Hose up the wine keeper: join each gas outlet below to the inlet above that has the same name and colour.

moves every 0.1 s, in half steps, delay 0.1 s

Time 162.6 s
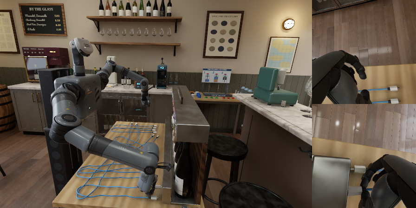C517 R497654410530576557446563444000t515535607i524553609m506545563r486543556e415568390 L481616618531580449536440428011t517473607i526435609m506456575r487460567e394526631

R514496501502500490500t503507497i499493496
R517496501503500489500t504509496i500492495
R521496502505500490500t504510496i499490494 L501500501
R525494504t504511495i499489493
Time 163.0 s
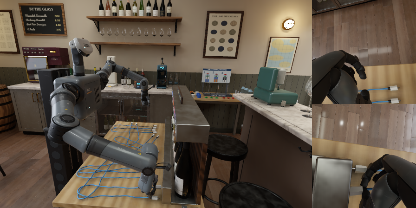C517 R498654410535573558450567445000t514537607i525554609m506545563r486543556e413568389 L481615618531580449535440428011t517473607i526435609m506456575r487460567e395526631

R527494505t505511495i499487492
R527496505500498497500t505511494i499486491
Ri499485491 L504504502
hold
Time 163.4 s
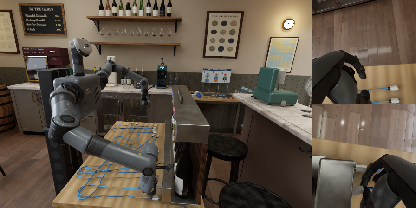C517 R499654410534574558450567445000t514539606i525555610m506545563r486543556e414568390 L481615618531580449535440428011t517473607i526435609m506456575r487460567e395526631

hold
R527494508
R529494511
R532492511
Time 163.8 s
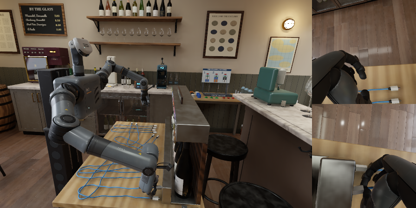C517 R500654411535574558450567445000t514539606i525555610m506545563r486543556e415569390 L480615618531580449535440428011t517473607i526435609m506456575r487460567e394526631

R529492508
R530492505 L506502500
hold
hold
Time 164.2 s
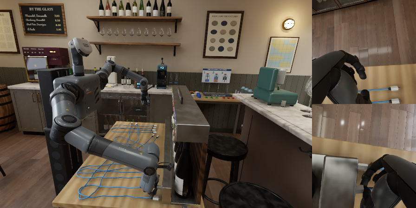C517 R500654411534574558449567445000t514539606i525555610m506545563r486543556e415569390 L480615618531580449535440428011t517473607i526435609m506456575r487460567e394526631

hold
R511496503
R496500501t505510496i499485491
R494500503t504505498i499491494m500499503r500499503
R496500501t503496500i500502498m500498507r500497506 L501502499
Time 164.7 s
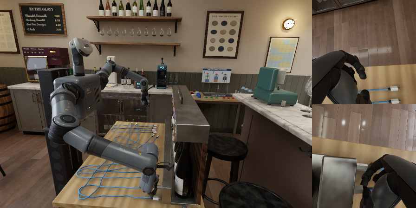C517 R499654411535573558451568445000t515538606i525554610m506545563r486543556e413568389 L481616618531580449536440428011t517473607i526435609m506456575r487460567e394526632

Rt502490502i501510499m500500508r500499506
Rt502489503i501512500m500501507r500499506 L501500499
R499500499t502489503i501510501m500501506r500500506 L503500497
Rt501495500m500500504
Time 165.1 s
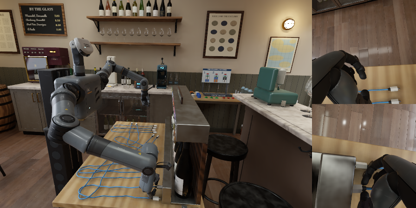C517 R499654411535573559452568445011t517527609i526565609m506544573r487540565e413568389 L481616618531580449536440428011t517473607i526435609m506456575r487460567e394526632

Rt500500499
hold
Ri500501500
R501500499
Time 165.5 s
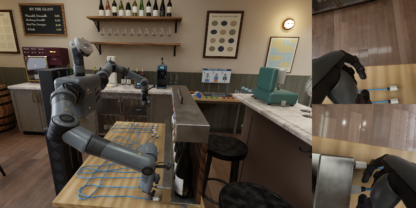C517 R499654411535573558451568445012t517527608i526566609m506544575r487541567e413568389 L481616617531580449536440428011t517473607i526435609m506456575r487460567e395526632

R496490493 L499500501
R484478485
R464466487500500500500i500499500 L499498501
R446460498496498501500
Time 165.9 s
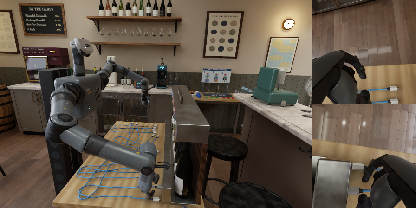C517 R495649408535573558451568445012t517527608i526567609m506544575r487541567e408564386 L481616617531580449536440428011t517473607i526435609m506456575r487460567e395526631

R433460516480494502500
R428464537464488506500
R444478560454486507500 L500502503
R468492574452486507500e546496514
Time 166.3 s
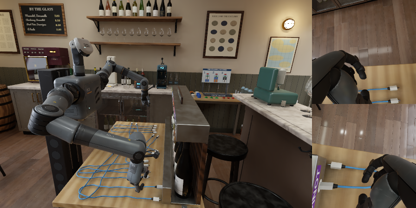C517 R481643415529586542454551428011t517527608i526566609m506544575r487541567e403554384 L481616618531580449536440428011t517473607i526435609m506456575r487460567e395526631

R491508579450486505500
R506518579450486502500 L501500499
R507536570455488501500
R506550557459490500500
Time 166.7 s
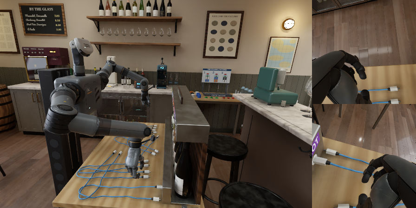C517 R480646429525596516461525412011t517527608i526566609m506544575r487541567e420562392 L481616618531580449536440428011t517473607i526435609m506456575r487460567e394526631

R506552533473494500500
R501544513486496499500
R499526501
hold
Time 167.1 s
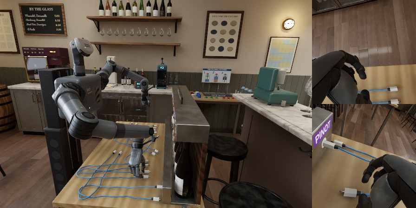C517 R480656434524597500465509407011t517527608i526566609m506544575r487541567e428569399 L481616618531580449536440428011t517473607i526435609m506456575r487460567e394526631

hold
L500500500
hold
hold
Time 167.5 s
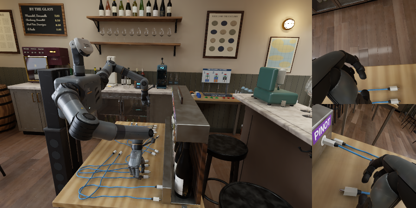C517 R480656434524597500465509407011t517527608i526566609m506544575r487541567e428569399 L481616618531580449536440428011t517473607i526435609m506456575r487460567e394526631

hold
R501500499
hold
hold
hold
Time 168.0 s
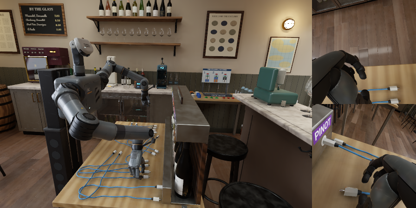C517 R481656434524597500464509407011t517527608i526566609m506544575r487541567e428569399 L481616618531580449536440428011t517473607i526435609m506456575r487460567e394526631

R501512501
R503524500t500502500i500497500
R503528500t500504500i500495500
R503524500
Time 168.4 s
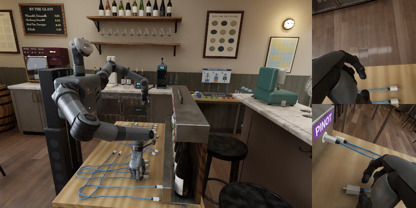C517 R481660434524597500464509407008t517528608i525563609m506544575r487541567e428571400 L481616618531580449536440428011t517473607i526435609m506456575r487460567e394526631

R500514500t500503500i499495500
Rt500502500i499495500
hold
Rt500502500i499496501
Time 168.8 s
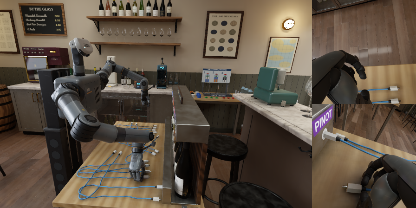C517 R481661434524597500464509407002t517532607i525557608m506544575r487541567e428572400 L481616618531580449536440428011t517473607i526435609m506456575r487460567e394526631

Rt500503500i499496501
Rt500503500i499496501
Rt500499500i500501500 L501500499
Rt501504498i500497498m500500498r500500498
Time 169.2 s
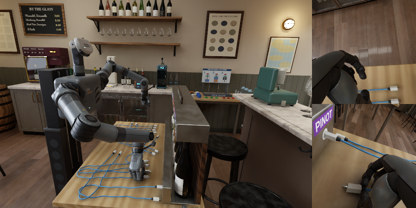C517 R481661434524597500464509407000t517533607i525555608m506544575r487541567e429572400 L481616618531580449536440428011t517473607i526435609m506456575r487460567e394526631

R501502501t502509496i500492495m500500497r500500497
R500486500t502512495i499489494
R497464500503500500500t502512495i499489494m500500497r500500497
R493438498508502500500t502509497i500492496m500500497r500500497
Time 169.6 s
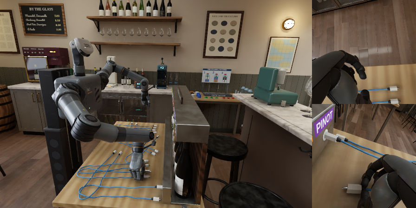C517 R481658434524597501465510407000t516535607i524553608m506544572r487541564e428570399 L481616618531580449536440428011t517473607i526435609m506456575r487460567e394526632

R487422498514504498500t502505498i500495498m500500497r500500497
R477408499517506487500t502506498m500500497r500500497
R469402499521508472500t502508497i499493496m500500497r500500497
R466406499521512461500t502509496i499491495m500500497
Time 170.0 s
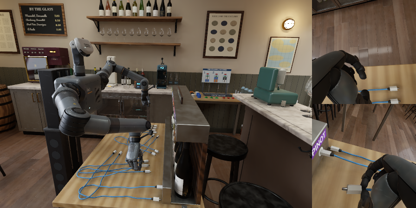C517 R477639435535593512463525411000t516535607i524553608m506544568r487541560e418558390 L481616618531580449536440428011t517473607i526435609m506456575r487460567e394526632

R466414499520514457500t502511495i499490494m500500497r500501497
R462410500524516467500t503512494i499489493m500500497
R465412500530514483500t504513494i499488493
R491480503535508500500m500501498r500501499
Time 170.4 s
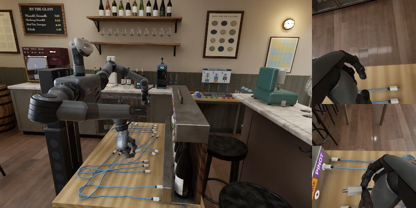C517 R470618435558578522462550422000t515536607i524552608m506544564r487542557e398542383 L481616618531580448536440428011t517473607i526435609m506456575r487460567e395526631

R523560504539500516500
R542602502540490528500t504513494
R547610500537482534500
R543602499530482529500
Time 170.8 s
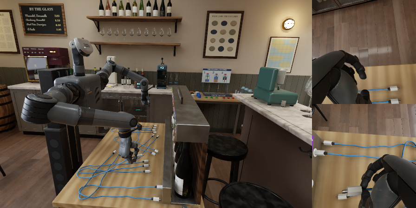C517 R477636436542578547455563436000t515536607i524552609m506545563r486542556e402551383 L482616618531580449536440428011t517473607i526435609m506456575r487460567e394526631

R535590500520484522500
R530572500511488515500
R524552499504494507500
R514528498
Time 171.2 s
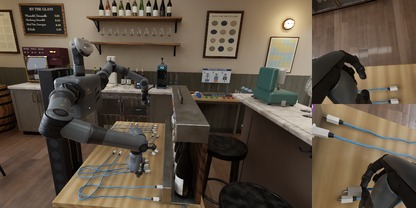C517 R483651436529577558453564439000t515536607i524552609m506545563r486542556e410563387 L481616618531580449536440428011t517473607i526435609m506456575r487460567e394526631

R504510499t504512495i499490494
Rt503510495r500501500
Rt503506498i499494497
hold
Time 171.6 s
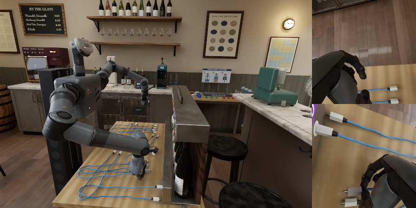C517 R483653436529577558453564439000t515536608i524552609m506545563r486543556e411564387 L481616618531580449536440428011t517473607i526435609m506456575r487460567e394526631

R506500500t503507497
R523502498500504503500
R541504494501508504500
R553504495501510504500
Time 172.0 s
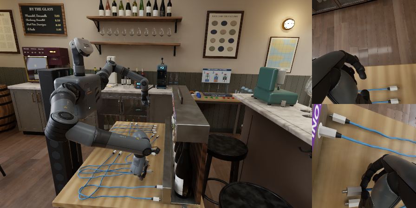C517 R488653436529577557450563440000t515535608i524553609m506545563r486543556e414566389 L481616618531580449536440428011t517473607i526435609m506456575r487460567e395526631

R555504495501510504500
R545504496501510501500t503509496i499492495
R531504496t503510495i499491494
R521500497500504500500t504511495i499490494
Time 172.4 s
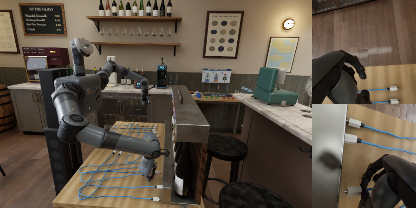C517 R498654435531577556445562444000t515536608i524552609m506545563r486543556e420569393 L481616618531580449536440428011t517473607i526435609m506456575r487460567e395526631

R517498498500502497500t503507497i499494496
R515498502503498492500
R520496501505494487500t504508497i500492496
R524494499503496489500t504509496i499490495
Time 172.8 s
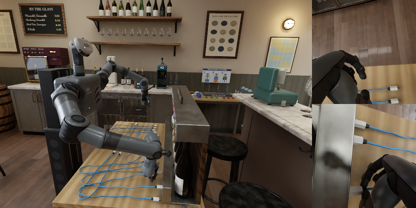C517 R500654435533575558448565445000t514537607i525554609m506545563r486543556e420570394 L481616618531580449536440428011t517473607i526435609m506456575r487460567e395526631

R527494502503498492500t504510495i499489493
R531494504t505511495i499487492 L501502501
R535492506t505511495i499486491
Rt506510495i499484491
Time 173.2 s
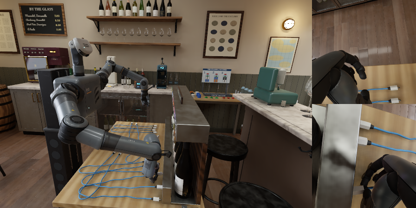C517 R501654434534574558450567445000t513541606i525556610m506545563r486543556e420571394 L480615617531580449535440428011t517473607i526435609m506456575r487460567e395526631

R531490507 L506504503
hold
hold
R521488508
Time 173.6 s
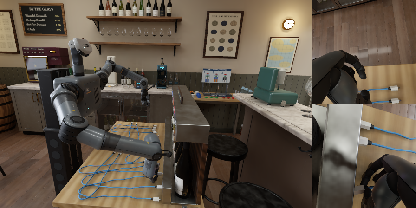C517 R501654434535574558450567445000t513541606i525556610m506545563r486543556e421571394 L480615618531580449535440428011t517473607i526435609m506456575r487460567e394526631

R515486510
R518488511
R520492506
R524490505 L504502499
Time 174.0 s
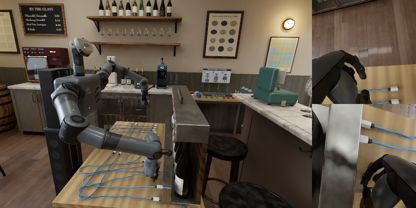C517 R502653435535573558450567445000t514540606i525556611m506545563r486543556e421570394 L481616618531580449536440428011t517473607i526435609m506456575r487460567e394526631

R527490502
R527492505
L506502500
hold
R525492504
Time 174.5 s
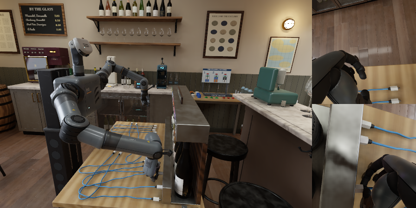C517 R502653435535573558450567445000t514540606i525556611m506545563r486543556e421570394 L481615617531580449535440428011t517473607i526435609m506456575r487460567e394526631

R523492504 L506504500
R510496502
R496498501
R496498501t504505497i499490493m500499503r500499502
R497498503t502495501i500502497m500498507r500499505
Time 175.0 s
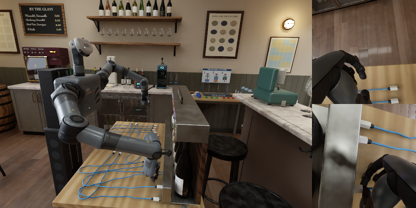C517 R502653435536573558451568445000t515539607i525555611m506545563r486543556e420569393 L481616618531580449536440428011t517473607i526435609m506456575r487460567e394526632

R498498504t502489501i501510498m500499507r500497508
Rt502488502i501511499m500499508r500498507
Rt502489502i501510500m500500506r500499505 L500500500
R499500499t500496500i500503500r500500503 L501500499
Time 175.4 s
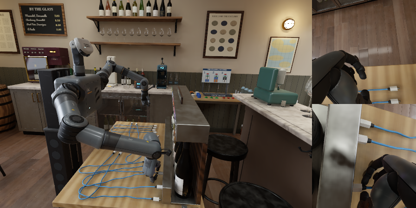C517 R501653436535573559451568445011t517527608i526566609m506543574r487540565e420570393 L481616618531580449536440428011t517473607i526435609m506456575r487460567e394526632

Rt500500499
hold
hold
L499500501
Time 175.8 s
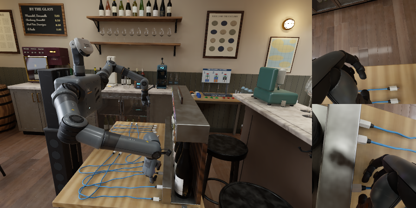C517 R501653435535573559451568445011t517527608i526566608m506543575r487540567e419569393 L481616617531580449536440428011t517473607i526435609m506456575r487460567e395526632

R493490493
R483478488
R469474504497498500500e481470482
R455474528493496501500
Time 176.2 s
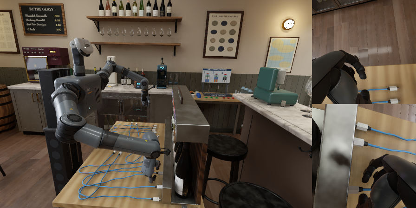C517 R499650434535573559451568445011t517527607i526566608m506543575r487540567e416566390 L481616617531580449536440428011t517473607i526435609m506456575r487460567e395526631

R454478548479490503500
R458486555464482506500
R465492557456478505500 L500500503
R470496553453478502500
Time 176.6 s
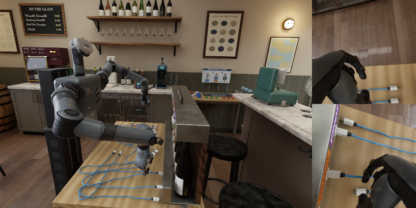C517 R488646445527586544457551426011t517527607i526566608m506543575r487540567e421562392 L481616618531580449536440428011t517473607i526435609m506456575r487460567e394526631

R470500550453478500500
R470506547455480498500 L500500497
R473520544455480498500
R477534540459482497500 L500500500
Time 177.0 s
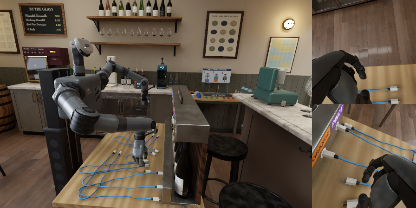C517 R482648453523595520469527409011t517527607i526566608m506543575r487540567e434565403 L481616617531580449536440428011t517473607i526435609m506456575r487460567e395526631

R486542526470486497500
R495540510483492497500
R497526500
hold
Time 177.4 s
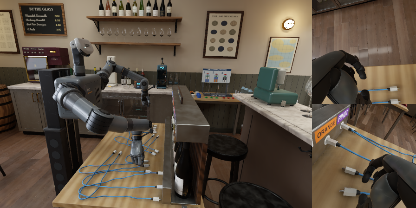C517 R480656457524597503478509403011t517527607i526566608m506543575r487540567e439570411 L481616618531580449536440428011t517473607i526435609m506456575r487460567e394526631

hold
hold
R503514503
R504526502t500502500i500498500
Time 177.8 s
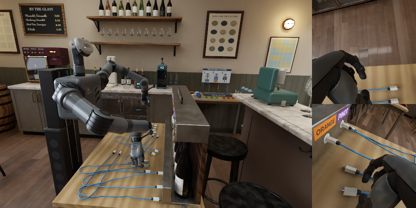C517 R480657457524597504478509403011t517527607i526566608m506543575r487540567e439570411 L481616618531580449536440428011t517473607i526435609m506456575r487460567e394526631

R504526499t500505500i500496500
R504520499i500496500
R503512500i500496500
R501510501499500501500i499496500
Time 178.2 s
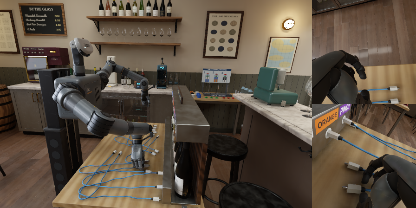C517 R480661457525597504478510403004t517532607i525562608m506543575r487540567e439572412 L481616618531580449536440428011t517473607i526435609m506456575r487460567e394526631

Ri500496501
Rt500501500i500496501
Rt500503500i500496501
Ri500496501 L500500500
